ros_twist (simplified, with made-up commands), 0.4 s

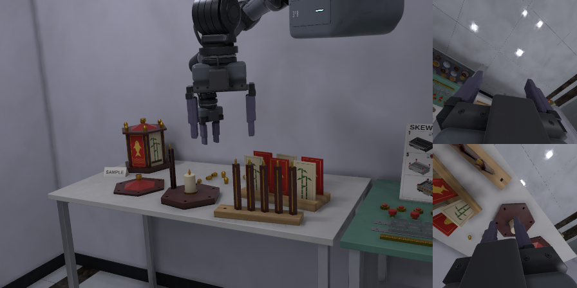R 251 -460 264, 0 0 -100, 98 22 0, 38. L 440 329 462, 0 0 -100, 94 -34 0, 94. Base. Camera 681 1125 628, -27 -94 -23, -96 29 -5

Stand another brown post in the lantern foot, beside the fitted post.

right_twist: {linear: {x: -0.108, y: 0.206, z: -0.021}, angular: {x: -0.02, y: -0.01, z: 1.15}}
right_gripper: {position: 0.038}
left_twist: {linear: {x: 0.000, y: 0.000, z: 0.000}, angular: {x: 0.00, y: 0.00, z: 0.00}}
left_gripper: {position: 0.094}
cmd_vel: {linear: {x: 0.000, y: 0.000}, angular: {z: 0.000}}
